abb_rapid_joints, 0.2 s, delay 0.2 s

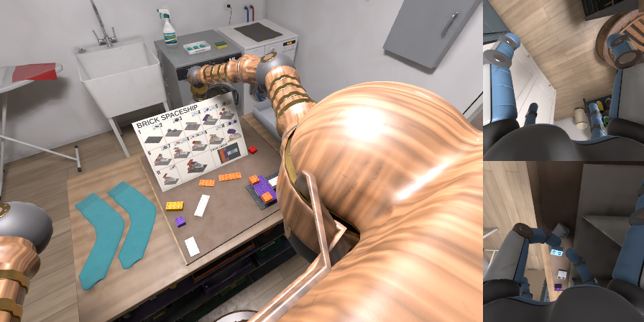R joints 51 88 -117 55 106 -64 -117, 790 -596 926, 4 2 -100, -47 88 0, 20, tips 0 -20 163, 146 0 157, 0 20 163, -146 0 157. L joints -28 76 87 116 -79 -99 3, 554 475 1067, 0 0 -100, 0 -100 0, 195, tips 0 110 179, 110 0 179, 0 -110 179, -110 0 179. Torso joints 423. Base. Head -50 48. Camera 89 -63 1665, 43 -50 -75, -76 -65 0
T_ROB_R: MoveAbsJ [51.1,88.0,-117.4,54.6,106.0,-64.2,-117.3], vmax, fine, tool0;
T_ROB_R: g_MoveTo 19.6;
T_ROB_R: Set_thumb [0.0,-19.6,162.6];
T_ROB_R: Set_index [146.2,0.0,157.2];
T_ROB_R: Set_middle [0.3,19.6,163.0];
T_ROB_R: Set_ring [-146.3,-0.2,157.1];
T_ROB_L: MoveAbsJ [-28.3,76.5,87.0,116.0,-78.9,-98.5,3.4], vmax, fine, tool0;
T_ROB_L: g_MoveTo 195.4;
T_ROB_L: Set_thumb [0.0,109.7,178.8];
T_ROB_L: Set_index [109.8,0.0,178.8];
T_ROB_L: Set_middle [0.0,-109.8,178.8];
T_ROB_L: Set_ring [-109.8,0.0,178.8];
Set_torso [423.1];
Set_base [0.0,0.0,0.0];
Set_head [-49.6,48.4];

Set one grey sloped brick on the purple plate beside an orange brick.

T_ROB_R: MoveAbsJ [51.3,87.8,-117.3,54.7,106.0,-64.1,-117.3], vmax, fine, tool0;
T_ROB_R: g_MoveTo 20.0;
T_ROB_R: Set_thumb [0.0,-19.6,162.4];
T_ROB_R: Set_index [146.2,0.0,157.0];
T_ROB_R: Set_middle [0.3,19.1,162.5];
T_ROB_R: Set_ring [-145.5,-0.2,157.7];
Set_base [0.1,0.0,0.0];
